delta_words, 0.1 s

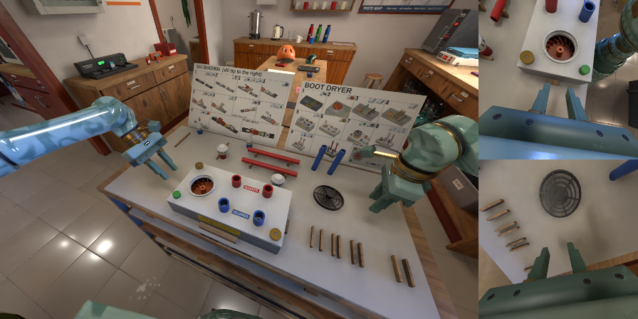R 372 387 233, 0 100 0, 51 0 86, 35. L -225 382 340, 50 84 -21, -38 0 -93, 32. Base. Camera 493, 0 70 72, 100 0 0

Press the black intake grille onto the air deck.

R right 0 L right 0 B500500503
